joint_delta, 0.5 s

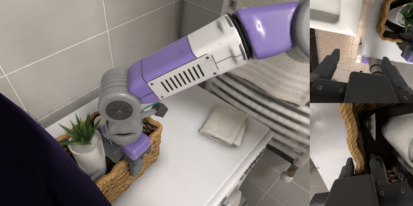R joints -18 70 16 66 -39 60 -44, 523 90 98, 1 0 -100, 100 6 1, 36. L joints 3 28 -2 79 -20 73 1, 506 281 301, 0 0 -100, 0 -100 0, 94. Torso joints 299. Camera 286 248 587, 49 -50 -72, -71 -70 0

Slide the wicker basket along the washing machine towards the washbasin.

R498481506506507515496508 L500499500501500500500500
